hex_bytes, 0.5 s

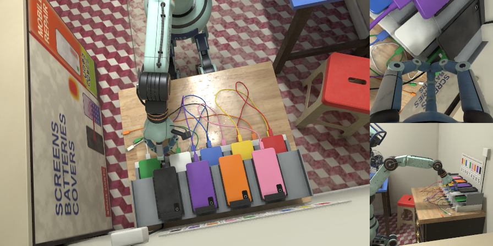R -141 917 166, -5 83 -55, -82 -35 -46, 0, tips 0 -11 133, 7 2 132, -5 2 134. Base. Camera 1054, -7 96 28, 100 7 0

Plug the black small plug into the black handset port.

83D81B80C7B67D57C8FFF800800800800800800800800800800800800
